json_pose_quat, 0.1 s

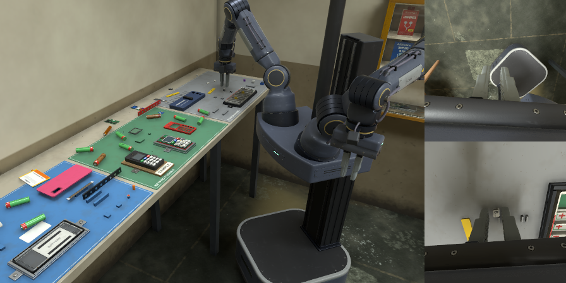R 147 -619 882, -1 0 -100, -73 68 1, 19. L 199 472 1024, 0 0 -100, 58 -82 0, 15. Base. Camera 772 1070 1535, -27 -83 -49, -95 31 1
{"right": {"position": [0.147, -0.619, 0.882], "rotation": [0.002, 0.401, -0.916, -0.002], "gripper": 0.019}, "left": {"position": [0.199, 0.472, 1.024], "rotation": [0.002, 0.953, 0.302, 0.001], "gripper": 0.015}, "base": [0.000, 0.000, 0.000]}

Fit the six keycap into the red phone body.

{"right": {"position": [0.147, -0.618, 0.878], "rotation": [0.002, 0.397, -0.918, -0.002]}}
